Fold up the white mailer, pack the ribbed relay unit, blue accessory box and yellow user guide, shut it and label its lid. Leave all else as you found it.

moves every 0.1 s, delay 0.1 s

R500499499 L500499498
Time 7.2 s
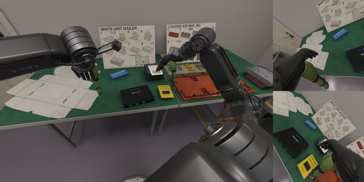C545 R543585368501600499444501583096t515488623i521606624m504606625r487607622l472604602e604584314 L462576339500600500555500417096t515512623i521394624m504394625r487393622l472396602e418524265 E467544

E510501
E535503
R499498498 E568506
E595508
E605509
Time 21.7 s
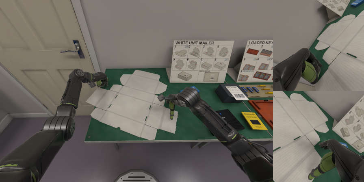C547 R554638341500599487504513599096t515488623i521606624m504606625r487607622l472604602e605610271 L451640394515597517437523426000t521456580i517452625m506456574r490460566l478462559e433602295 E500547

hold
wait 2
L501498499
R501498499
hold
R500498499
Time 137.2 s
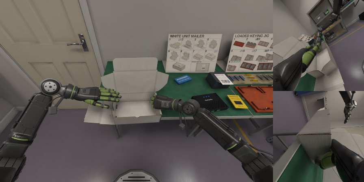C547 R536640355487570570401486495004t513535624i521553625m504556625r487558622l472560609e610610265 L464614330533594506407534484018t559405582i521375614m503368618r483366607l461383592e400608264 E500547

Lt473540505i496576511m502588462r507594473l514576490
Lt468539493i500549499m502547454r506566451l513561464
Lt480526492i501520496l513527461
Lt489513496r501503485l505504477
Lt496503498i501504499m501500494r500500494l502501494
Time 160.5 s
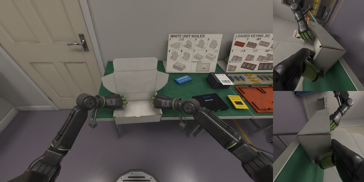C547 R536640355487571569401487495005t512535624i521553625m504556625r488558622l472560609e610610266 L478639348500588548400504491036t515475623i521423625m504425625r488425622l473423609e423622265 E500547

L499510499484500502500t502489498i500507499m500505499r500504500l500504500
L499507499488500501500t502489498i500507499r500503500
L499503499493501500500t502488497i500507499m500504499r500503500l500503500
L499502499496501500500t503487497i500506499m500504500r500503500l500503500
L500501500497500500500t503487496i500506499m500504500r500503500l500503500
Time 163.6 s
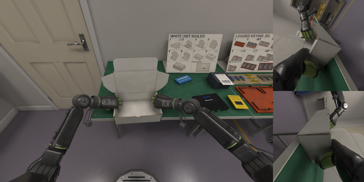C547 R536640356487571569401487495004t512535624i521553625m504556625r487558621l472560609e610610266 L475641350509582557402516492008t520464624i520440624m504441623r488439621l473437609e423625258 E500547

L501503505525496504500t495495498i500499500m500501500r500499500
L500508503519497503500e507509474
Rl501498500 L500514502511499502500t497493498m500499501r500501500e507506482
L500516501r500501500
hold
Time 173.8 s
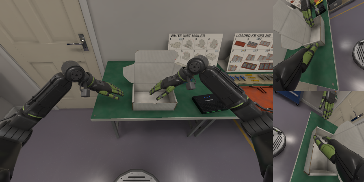C547 R548616347516599495407517532028t562599577i526639602m504646609r483637605l462618591e610587290 L464616339484598493414483452030t558397574i527357597m504347602r482355597l460377585e402593283 E500547

Rt495503499 Lt499500500
Rt498501500 B500497500
Lt499500500 B500491501
Lt500499500 B500484502
B499476503
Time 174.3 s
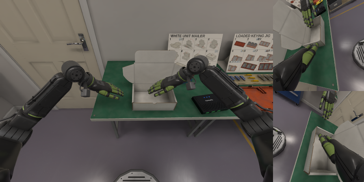C547 R548616347516599495407517532029t555604574i527643597m504653602r482644598l460623585e612587290 L464616339484599493414483452030t556396574i527357597m504347602r482355597l460377585e404593283 E500547

B499469504
Lt497499500 B499462505
Lt495498501 B499457505
Lt498500500 B499451506
Lt501500500 B499446506
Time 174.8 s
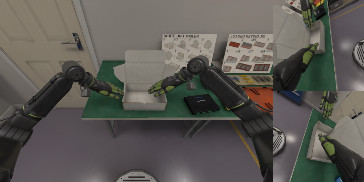C547 R548616347516599495407517532029t556604574i527643597m504653602r482644598l460623585e613587291 L464616339484598493414483452029t554395574i527357597m504347602r482355597l460377585e405593283 E500547

Lt504501500 B499442507
B499439507
Lt501500500 B499436508
Lt499500500 B499434508
B499433508
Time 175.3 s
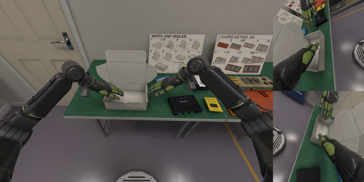C547 R548616347516599495407517532029t556604574i527643597m504653602r482644598l460623585e613587291 L464616339484598493414483452030t558397574i527357597m504347602r482355597l460377585e406593283 E500547

Lt500500501 B499433508
Lt498499500 B498434508
Lt498499500 B498435508
Lt499500500 B499438508
B499441508
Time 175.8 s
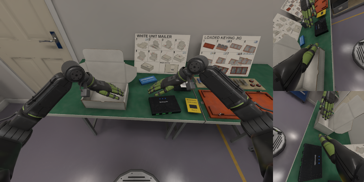C547 R548616347516599495407516532029t556604574i527643597m504653602r482644598l460623585e612587291 L464616339484598493414483452029t555396574i527357597m504347602r482355597l460377585e405593283 E500547

B499445507
B499449506
B499454505
B499460505
B499467504
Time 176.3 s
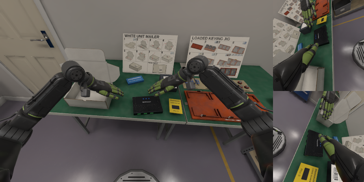C547 R548616347516599495407516532029t556604574i527643597m504653602r482644598l460623585e610587291 L464616339484598493414482452030t555396574i527357597m504347602r482355597l460377585e403593283 E500547

B500474503
B500481502
B500488502
hold
hold
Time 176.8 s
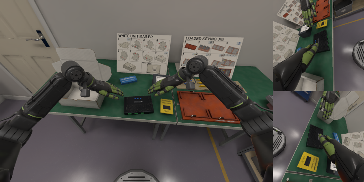C547 R547616347516599495407516532029t556604574i527643597m504653602r482644598l460623585e608587290 L463616339484598493414482452030t555396574i527357597m504347602r482355597l460377585e401593283 E500547

hold
R499497491491511499500 L503497492491489500500
R501494484482523498500 L508494486483478499500
R500493484479527498500 L510492486480473499500
R498492486479527497500 L510491488479473499500
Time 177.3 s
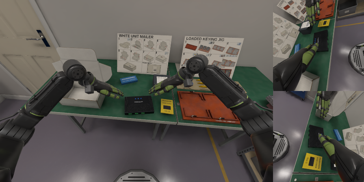C547 R548614342515596475416525547030t556604574i527643597m504653602r482644598l460623585e609586292 L466614335488596474426475438030t555396574i527357597m504347602r482355597l460377585e405593286 E500547

R496491488479527497500 L510491491479473499500e507491512
R495490491479527497500 L511491494479473499500e501484512
R494490494479527498500 L510491496479473499500e501483512
R493490497479527498500e496489509 L510490499479473499500e501484510
R494490500479527497500e497485509 L510490503480473499500e504488510
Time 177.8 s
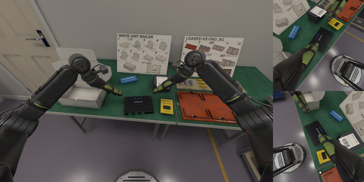C547 R545609336496578437448552568030t556604574i527643597m504653602r482644598l460623585e605583296 L473609330513578439461447425030t555396574i527357597m504347602r482355598l460377585e406586291 E500547

R495491503479527497500e498484508 L510491505480473499500e509497508
R495492506480527497500e495489508 L509492507479473499500e513504507
R495493508481528498500e494496506 L508493510480473499500
R492498508485529499500e498503500 L509498510486472498500
R489502506491530500500 L512502508492470498500
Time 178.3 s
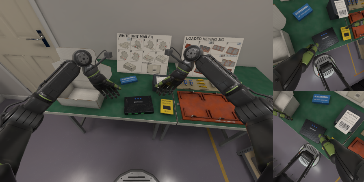C547 R540605339462551423486579560030t556604574i527643597m504653602r482644598l460623585e604579299 L479605334549551430495421439030t555396574i527357597m504347602r482355598l460377585e410587294 E500547

R485507504497532501500 L515507506497468499500
R481510503501534501500 L519510506502466500500
R480511505503535500500 L520512507504466501500
R480512507504535500500e505517486 L519512509504466500500
R480512509504534501500 L517512512504465500500
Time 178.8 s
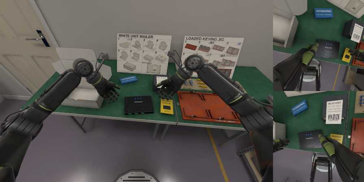C547 R530610344424550459522580556030t556604574i527643597m504653602r482644598l460623585e609586291 L489610341582550471530421447030t555396574i527357597m504347602r482355598l460377585e408594288 E500547

R481512511504534501500 L516512513504465500500
R483511512503535501500 L515512514504465500500
R485510512503533501500 L513511514503468500500
R491506508502520501500 L508505509502480500500
R497501502501507501500
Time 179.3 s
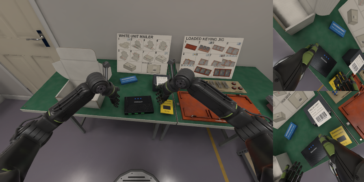C547 R520616352414549513550577539030t556604574i527643597m504653602r482644598l460623585e605593290 L497616350583550526556423469030t555396574i527357597m504347602r482355598l460377585e416602288 E500547

hold
R500499499
R500501499 L500502499
R498511499500500499500 L501512499
R497521498500500500500 L503521498500500499500
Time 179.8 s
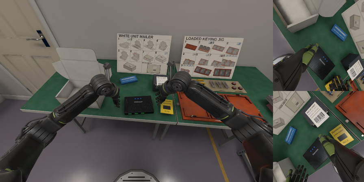C547 R520617353414549515551577538030t556604574i527643597m504653602r482644598l460623585e605594289 L498617351582550528557424470030t555396574i527357597m504347602r482355598l460377585e416603287 E500547

R497518498500499504500 L503518498501501496500
R497509498500497507500 L503509498501503492500
R496502498499496508500 L504502499501504491500
R495498498499496508500 L505498499501504492500
R494497498500497508500 L506497499500503492500
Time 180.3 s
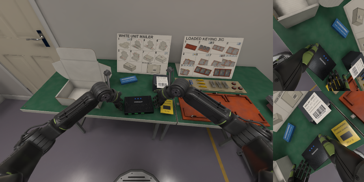C547 R518623352409541511541582539030t556604574i527643597m504653602r482644598l460623585e605598285 L500623351588540525547418467030t555396574i527357597m504347602r482355598l460377585e415607282 E500547

R494495498500497508500 L505495499500503493500
R494492498m501498503l500499500 L504492498501502495500m500501501r500499499
R494488498l500499501 L504488499
R494478497500499503500r501496505l499500500 L504478497500501498500m501504505l500501501
R495468494m502494507l499500500 L504468495r501502503
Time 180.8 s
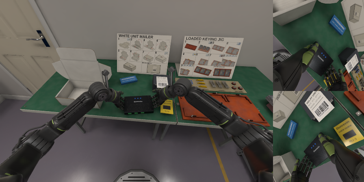C547 R517620351407535508535585540032t556604574i527643597m504658597r482648593l460623585e606597285 L501620350591534522541415466032t555396574i527356596m504342597r482351593l460376583e415606282 E500547

R496463492m502493508r501495506l500499500e503487508 L505463493m501505506r501503503l500502502e500488512
R496462490m502492508r501494507l500499500 L505462491i499501501m501506507e500488512
R496464488r501494508 L505464489m501507508r501504504e501489511
R496468487r500493508l500499501 L505468488r501505505l500502503
R495479490m501491510r500494507l500500501 L505479491m501507508
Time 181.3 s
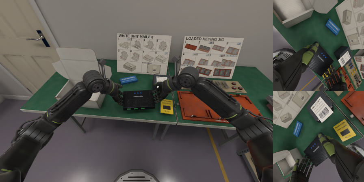C547 R517602348407535508535585540031t556604574i527643597m504656598r483647595l460622585e609590289 L501602347591535522541416466031t555396574i527357597m504343598r482352594l460377584e414599288 E500547

Rm501492510r500495506 Lm502507508
Rr500494507l500501500 Lm502507509l501502503
Rm501493509r500494506 Li499500501m502508509r501504505
Rm501491510 L505497498m502509510
R494497497r500493507 Li499500500m502510511r501505506l501504504
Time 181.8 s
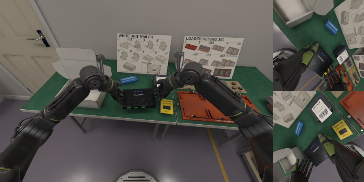C547 R518599347407535508535585540031t556604574i527643597m505656599r483647595l460623585e609590289 L501599345591536522541416466031t555396574i527357597m504344598r482353594l460377585e414599288 E500547

Rm501492509r500492508 Li499502502m502510511l501505505 B500502500
Rm501491510r500492508 Li499503503m502511512r501505506l500503503 B501509499
Rm501490510 Li500498497r501505506l500501500 B502518497
Rr500492509l500497503 Li500496495m502510510r501505506 B503527496
Rm501489511r500492509l500499500 Lm502510510r501506507l500499499 B504536495
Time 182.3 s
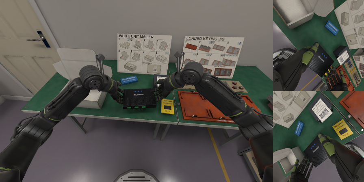C547 R517600347407535509536585540030t556604574i527643597m504655600r482646596l460623585e605590289 L500599346590537522542416466029t555396574i527360601m504346601r483355597l461379587e410599289 E500547

Rm501489511r500491509l500498501 Li499496494r500506507 B505543494
Rm501489511r500492508l500501498 Lm501511511 B506549493
Li499497494 B506555492
Rm501489511r500492508 Li500497494 B507560492
Li500497493m502512512l499500500 B507563491
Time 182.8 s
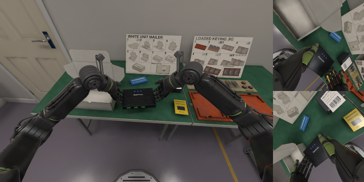C547 R518599347407536509536584540030t556604574i527643597m504654601r482644598l460622585e605590289 L500600346590537523542416466030t555396574i526358599m504346601r482354597l460377586e410599289 E500547

Rm501489511 B508565491
Li500499496 B508566491
R492497497500498504500m501489511 Li500499500 B508566491
Li500499500m501513512l501500500 B507564491
Li500501502m501513513r500507507 B507562491
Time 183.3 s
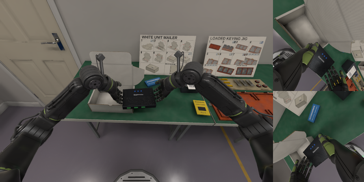C547 R518599347407536508536584540030t556604574i527643597m504653602r482644598l460622585e606589289 L501600346590537523542416466031t555396574i527355593m505346601r482354597l460377585e411598289 E500547

Li500502503 B507558492
Lr500507507 B506553492
R494498497m501489512 B505548493
B505541494
Lm501513512 B504534495
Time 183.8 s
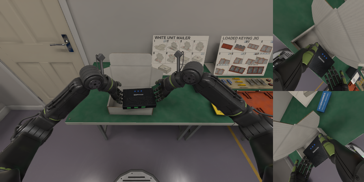C547 R518599347407536508537584540030t556604574i527643597m504654602r482644598l460622585e608589289 L501600346590537523542416466030t555396574i526356596m505346601r483355597l461377585e413598289 E500547

Rm501490510r501493508 B503526496
Lm501513513 B502517498
B501508499
Rr500493507
Rr500494507
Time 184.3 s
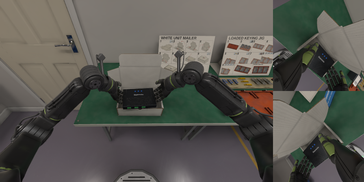C547 R519599347407536508537584540030t556604574i527643597m504654601r482645598l460622585e610589289 L501600345590537523542416466030t555396574i526357597m504346602r483355598l461377585e415598289 E500547

Lm501513512
Rm501489511r500493508
Rr501489511 Lm501513512r500506506
Rr501493507
Rm501489511r501489510
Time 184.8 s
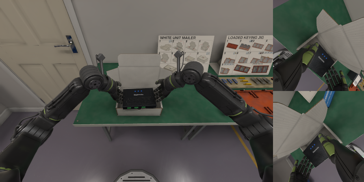C547 R518599347407536508537584540030t556604574i527643597m504654602r482644599l460622585e609589289 L501600346590537523543416466030t555396574i527357597m505347602r482355598l461377585e414598289 E500547

Rr501492507
Rm501489511r500494505
hold
Rr500494506 Lr500505506
R493499502501500505500r500495506 L507497504501504495500
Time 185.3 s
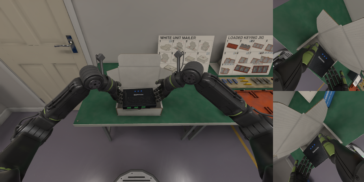C547 R518599347407536508537584540030t556604574i527643597m504654602r482644597l460622585e609589289 L501600346590537523543416466030t555396574i527357597m504347602r482356598l461377585e414598289 E500547

R494500510501502505500 L507498513502507494500
R494508513500503505500r501494507 L508506516501507494500r500505505
R493518509500503504500m501488511 L508517512501505496500
R491528504500503503500 L509527505501502497500r500504504
R490533500500502502500r500494506 L509533500501500498500
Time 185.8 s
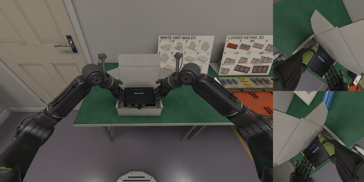C547 R519606352408536515539584538030t556604574i527643597m505653602r483645598l460622585e607593288 L501605352592536517540416463030t555396574i527357597m504347602r482356598l461377585e415600288 E500547

R489531498500502501500 L510531498500499499500
R489524498501502500500m500489510 L511524498500498500500
R489518500501502499500m500489510 L511519499500497501500
R488517500500502499500m500489510 L511516499500497501500m500513512
R489511499500501500500m500488511 L510511499500499500500
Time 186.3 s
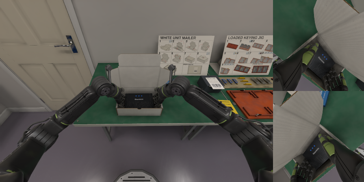C547 R517621354412543520547581535029t556604574i527643597m505652603r482644598l460622585e603598287 L502621353588542522547419465030t555396574i527357597m505347602r482355598l461377585e419605286 E500547

R491503498500500502500 Lm500512512
Rr500495505l500499501 Ll499500500
Rm500489510
Rl499499501 Lm501511511
R491499499499499501500m500490510 L507499499499501500500
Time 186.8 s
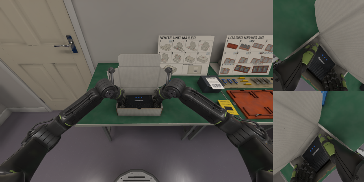C547 R517624354413545521550580534029t556604574i527643597m505651603r483644598l461622585e602599287 L503623354587544523550420466030t555396574i527357597m504347603r482355598l460377585e419605286 E500547

R490501501497500495500l499500501 L508501501497501505500l500501501
R490503503495501491500m500491509r500496504 L509503503495500509500
R491504504495501489500m500493507l500501500 L508504504495500511500
R493505503495500489500m500495505 L506505504495500511500m501508507r500502502
R494506503495501488500m500495505 L505505504495500512500e518487517
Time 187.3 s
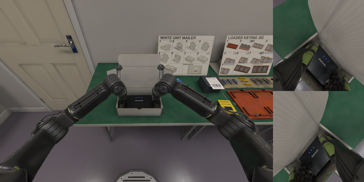C547 R515627356424562518565571527027t556604574i527643597m505648608r482641601l460623585e594595296 L505627355576562519565429473027t555396574i527357597m504352608r482359601l460378586e428601294 E500547

R496504502496501491500 L503503502496500509500m500504503r500498497
R498501501m499500500r500504497 L502501501r500496496
Rm499502498r500505496 Lm500501500
Rm500503497r500503496 Lm501501500
Rm500504496r500502497 Lm501502501
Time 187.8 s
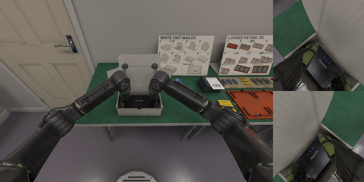C547 R514629356429569517571567524027t556604574i527643597m504648608r482645598l460623585e590594298 L506628356571568517570433476026t555396574i527357597m504354609r482355598l460378586e431598297 E500547

Rm500505495 Lm501500500
Rm500504496r500502497 Lm501498498
Lm500497497
Lm500496496
Rm500500499 Lm499496497
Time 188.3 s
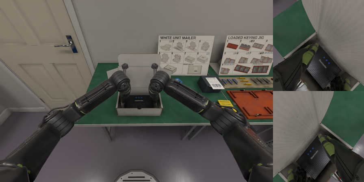C547 R514629357429569517570567524030t556604574i527643597m504653602r483642601l460623585e590594298 L506628356571568517570433476028t555396574i527357597m505351606r482355598l460378586e431599297 E500547

hold
Lm500497498
R500496500 L499496499m500498498
R501485499e501491505 L499486499
R502473498 L499473498m500499498
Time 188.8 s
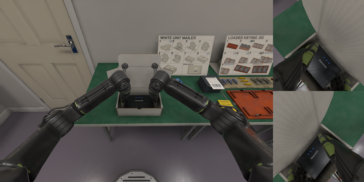C547 R514626357429569517570567524030t556604574i527643597m504653601r483642601l460623585e590593299 L505626356571568517570433476029t555396574i527357597m504348604r482355598l460378586e431598297 E500547

R504461496502501503500 L496460496502499497500m500497497
R507455493504500507500 L492454493504500493500m500497497
R513457487504493509500 L487458488504507491500
R518465484504484509500 L482465484503516490500m500499498e469493492
R523475482503475509500 L477474482503525490500
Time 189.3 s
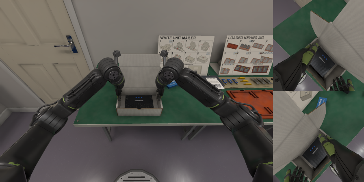C547 R519605352420559513559573535030t556604574i527643597m504653601r483642601l460623585e600587297 L500605352580558512559427466030t555396574i527357597m504347603r482355598l460378586e422593297 E500547

R528483481502468509500 L472482482502531491500
R531486482502466509500 L468486483501534491500m500499498
R533486485502465509500 L466487485501535491500m500498497
R535487488502465509500 L465487487502535491500
R536490491503467506500 L464490490503533493500m500497497
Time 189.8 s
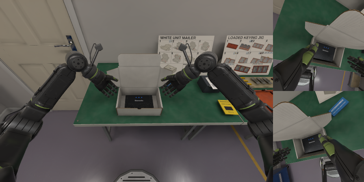C547 R536597342419545463515578561030t556604574i527643597m504653601r483642601l460623585e614585287 L483596341581545463515422440029t555396574i527357597m504349605r482355598l460378586e407590289 E500547

R533497495510474496500 L462496496508527499500
R529504500519482488500 L461502500514521506500m500497496
R527509502525487482500 L460505502517517510500m500498497
R527511502527489480500 L460507502519516511500m500500499
R527512502527490480500e518491481 L461508502520515512500m500501501
